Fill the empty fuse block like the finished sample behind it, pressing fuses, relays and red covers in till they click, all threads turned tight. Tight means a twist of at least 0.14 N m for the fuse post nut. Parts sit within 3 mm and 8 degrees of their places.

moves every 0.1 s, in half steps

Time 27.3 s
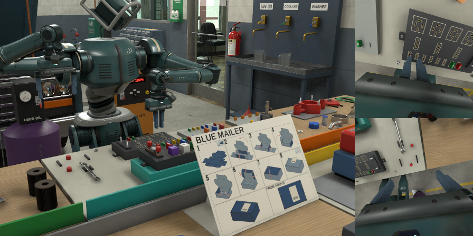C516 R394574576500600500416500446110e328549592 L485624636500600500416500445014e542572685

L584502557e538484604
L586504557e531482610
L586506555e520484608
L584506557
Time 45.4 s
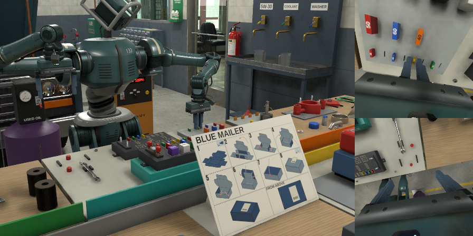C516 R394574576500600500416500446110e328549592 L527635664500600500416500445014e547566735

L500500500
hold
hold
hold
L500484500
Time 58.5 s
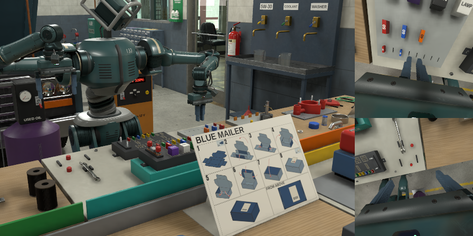C516 R394574576500600500416500446110e328549592 L531626667500600500416500445014e546563741

L587516558
L570520546
L551522534
L526516517
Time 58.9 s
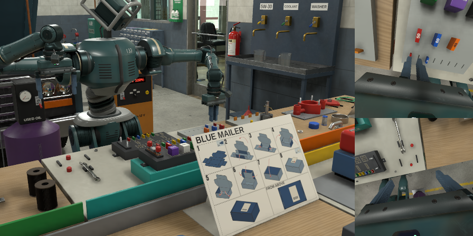C516 R394574576500600500416500446110e328549592 L547630678500600500416500445014e541560751

hold
L500500500
hold
L500502500
L502512498
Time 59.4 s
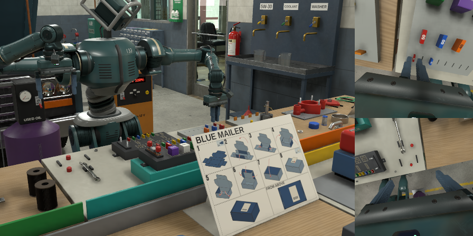C516 R394574576500600500416500446110e328549592 L548631678501600500416500445014e541560751

L502522498
L500520500
L498514500
hold
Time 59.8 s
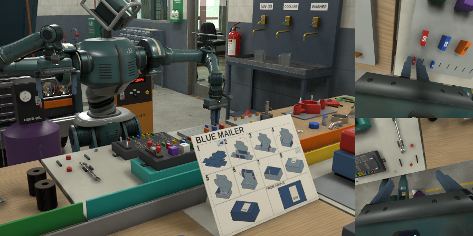C516 R394574576500600500416500446110e328549592 L548634678500600500416500445014e542561751

L500502500
L500500500500500500486
hold
L500500500
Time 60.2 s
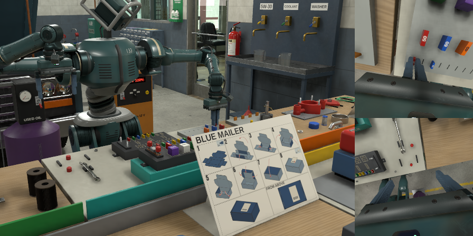C516 R394574576500600500416500446110e328549592 L548635678500600500416500445005e542561751

hold
hold
hold
L500484500
L495468497
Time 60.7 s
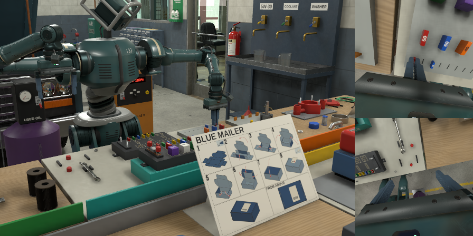C516 R394574576500600500416500446110e328549592 L548634678500600500416500445004e541560751

L476462485
L452464468
L430472454
L418482447e525510439
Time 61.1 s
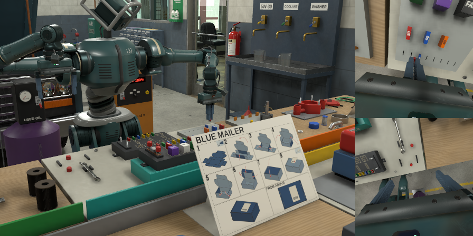C516 R394574576500600500416500446110e328549592 L539626672501600500416501445004e544562746

L414488443e525516427
L413490442e524516417
L412496444e518524408
L413496442e515522402
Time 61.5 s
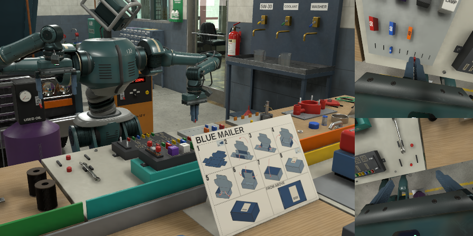C516 R394574576500600500416500446110e328549592 L520624660501600500416501445004e549565729

L411498442
L411500442
L411500442
L413504442
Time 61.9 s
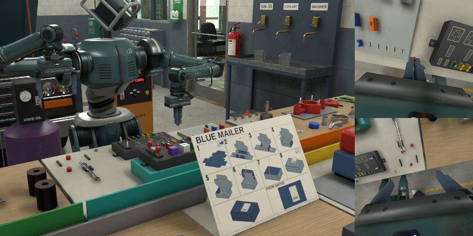C516 R394574576500600500416500446110e328549592 L503624649501600500416501445004e548570705

L414506443
L416508445
L431514456
L452516468
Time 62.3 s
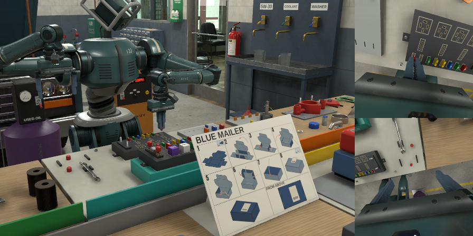C516 R394574576500600500416500446110e328549592 L484626636501600501416501445004e541575683

L476510485
L493504495
hold
hold
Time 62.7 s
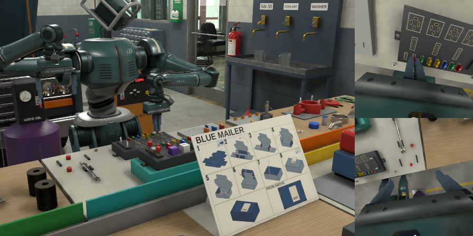C516 R394574576500600500416500446110e328549592 L481627634501600500416500445004e539576680

L500504500
L502510500
L502516500
L500518500
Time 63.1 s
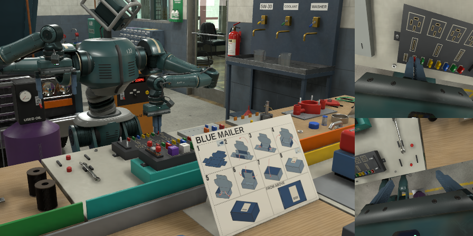C516 R394574576500600500416500446110e328549592 L481629634501600500416500445004e539577680

L500522500e501504504
L500530500
L500524500
L500522500
